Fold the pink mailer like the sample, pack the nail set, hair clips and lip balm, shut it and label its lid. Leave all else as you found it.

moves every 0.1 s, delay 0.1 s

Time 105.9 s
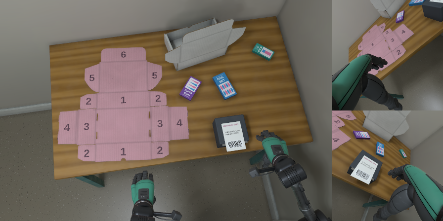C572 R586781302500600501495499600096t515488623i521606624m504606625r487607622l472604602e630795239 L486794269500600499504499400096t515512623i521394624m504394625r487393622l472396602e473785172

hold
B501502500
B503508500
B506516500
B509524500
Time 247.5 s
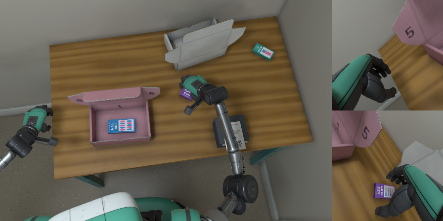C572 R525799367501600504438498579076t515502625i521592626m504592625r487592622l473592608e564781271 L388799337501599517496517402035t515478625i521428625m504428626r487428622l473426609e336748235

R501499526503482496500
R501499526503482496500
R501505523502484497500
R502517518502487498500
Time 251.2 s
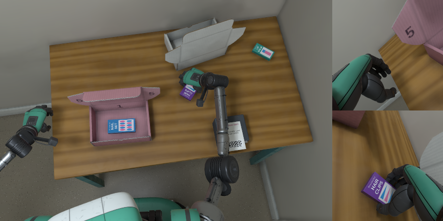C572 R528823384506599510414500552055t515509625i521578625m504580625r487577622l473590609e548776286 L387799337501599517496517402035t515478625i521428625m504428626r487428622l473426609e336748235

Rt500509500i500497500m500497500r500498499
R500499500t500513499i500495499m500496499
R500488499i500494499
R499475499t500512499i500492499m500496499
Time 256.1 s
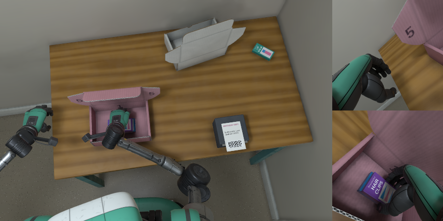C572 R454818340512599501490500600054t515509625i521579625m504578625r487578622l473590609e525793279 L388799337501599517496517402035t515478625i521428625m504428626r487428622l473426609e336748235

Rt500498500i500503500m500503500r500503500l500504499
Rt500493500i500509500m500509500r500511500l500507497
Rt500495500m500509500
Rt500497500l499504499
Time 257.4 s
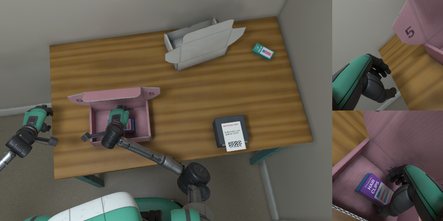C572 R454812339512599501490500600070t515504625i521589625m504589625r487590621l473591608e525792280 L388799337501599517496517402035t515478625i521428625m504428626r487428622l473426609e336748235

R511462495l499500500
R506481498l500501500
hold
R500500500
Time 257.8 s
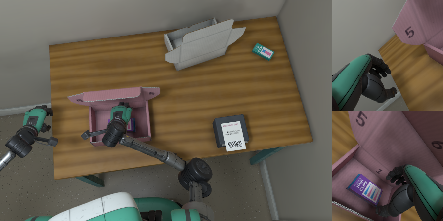C572 R458800338512599501490500600070t515504625i521589625m504589625r487590621l473591608e526789283 L388799337501599517496517402035t515478625i521428625m504428626r487428622l473426609e336748235

hold
R512499501r500498500l500498501 L491499493
R533499503t500508500i500495500m500497500 L474499480
R549499503t500501500i500498500m500498500 L462499471500500501500
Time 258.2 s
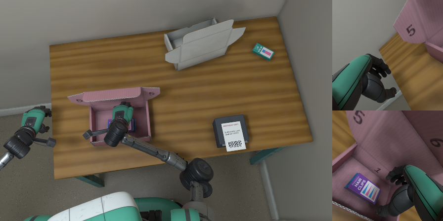C572 R464800339512599501490500600068t515505625i521588625m504589625r487588621l473590609e531789282 L382799333501599517496517402035t515478625i521428625m504428626r487428622l473426609e335741229

R554499503t500505500i500497500m500498500 L458499468
R554499504t500499500i500501500 L458500467e509452463
R553500505 L457500468
R553500505499501500500 L466499476
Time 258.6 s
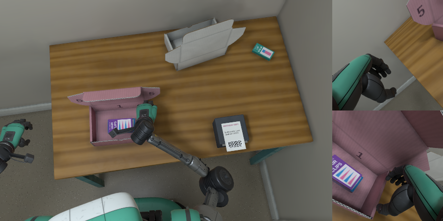C572 R484799340512599502490499600064t515508625i521586625m504587625r487588621l473589609e545789276 L366799321501598517496517402035t515478625i521428625m504428626r487428622l473426609e337724217

R553499507500502501500 L483500489
R552499511500505501500e533490482
R551500516500509502500e527489486
R550500520501512503500
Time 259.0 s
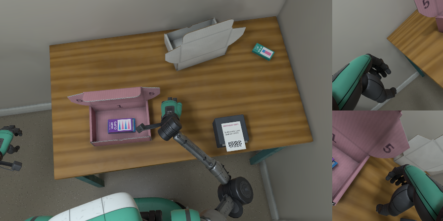C572 R506799343510599501495500600065t515507625i521587625m504587625r487588621l473589609e560786268 L360799317501598517496517402035t515478625i521428625m504428626r487428622l473426609e340716212

R550499520501513503500
R550499520501512503500 L500499499
R550499520501512503500
R550500520501512503500
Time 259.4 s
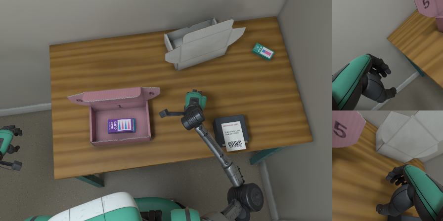C572 R528799352505600501513499599065t515507625i521587625m504587625r487588621l473589609e568783263 L360799316501599517496517402035t515478625i521428625m504428626r487428622l473426609e340716212

R549500520501513503500
R550499520501513502500
R550499519502512502500 L500500500
R550499519502512503500
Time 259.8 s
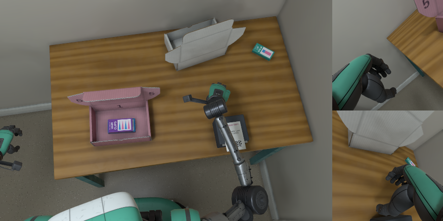C572 R552799361500600502534498594065t515507625i521587625m504587625r487588621l473589609e571780261 L360799316501599517496517402035t515478625i521428625m504428626r487428622l473426609e340716211

R549500520501512503500
R549499520501512503500
R549499520502512502500
R550499520502512502500
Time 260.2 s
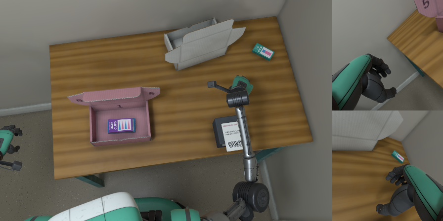C572 R570798368496600503548499588065t515507625i521587625m504587625r487588621l473589609e571778264 L360799316501599517496517402035t515478625i521428625m504428626r487428622l473426609e340716211

R549499520501513503500
R538499515501510502500
R518500507
hold
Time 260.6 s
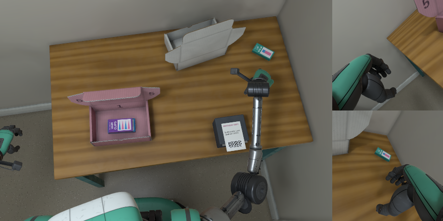C572 R588798375492600505561501580065t515507625i521587625m504587625r487588621l473589609e569773271 L360799317501599517496517402035t515478625i521428625m504428626r487428622l473426609e340716211

hold
hold
hold
B500497501
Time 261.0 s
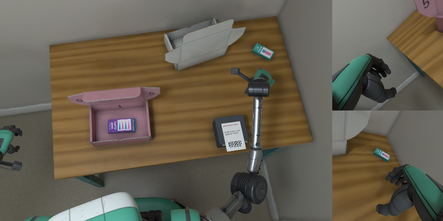C572 R588798375493600506561500580065t515507625i521587625m504587625r487588621l473589609e569773271 L360799316501599517496517402035t515478625i521428625m504428626r487428622l473426609e340716211

B501488504
R501500500 B502475508
B502462512
B502452515
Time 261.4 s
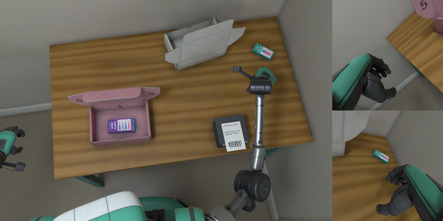C572 R592797378494600506559499580065t515507625i521587625m504587625r487588621l473589609e574773273 L364800315501599517498517402035t515478625i521428625m504428626r487428622l473426609e345716211

B503447517
B504446517
B504450517
B503456515
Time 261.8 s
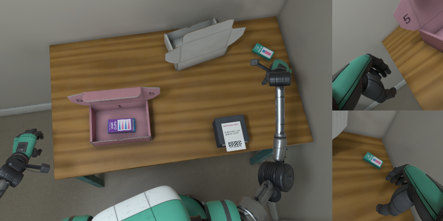C572 R607799387492600505555500583065t515507625i521587625m504587625r487588621l473589609e592773280 L383799313499599517502517402035t515478625i521428625m504428626r487428622l473426609e367716207

B502466511
B501477507
hold
B504499501
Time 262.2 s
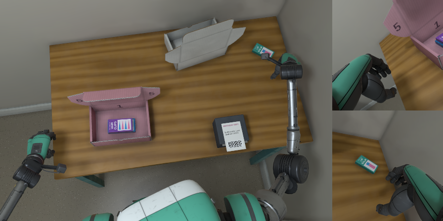C572 R616799393492600505553500585065t515507625i521587625m504587625r487588621l473589609e606773287 L394798312498599517505517402035t515478625i521428625m504428626r487428622l473426609e384716205

B511501500
B519500500
B526500500
B532499500
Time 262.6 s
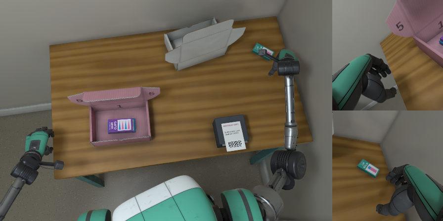C572 R613798397493600505553499585065t515507625i521587625m504587625r487588621l473589609e605773291 L391799317499598517506517402035t515478625i521428625m504428626r487428622l473426609e382716209

B536499500
B538500500
B538501500
B536500500
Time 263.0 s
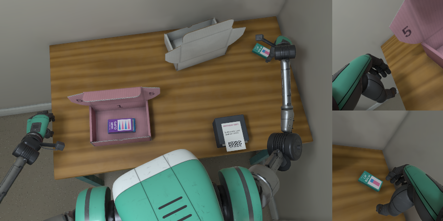C572 R612798413492600505553500585065t515507625i521587625m504587625r487588621l473589609e603773306 L390799333499599517506517402035t515478625i521428625m504428626r487428622l473426609e381716224

B533500500
B529500500
B523500500
B515500500
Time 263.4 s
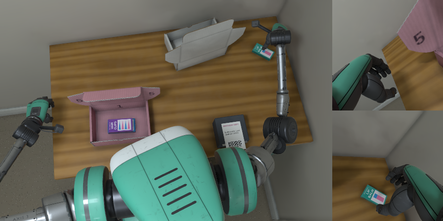C572 R610799427492600505553500585065t515507625i521587625m504587625r487588621l473589609e601773320 L388799347499599517505517402035t515478625i521428625m504428626r487428622l473426609e379716239

B507500500
hold
hold
hold
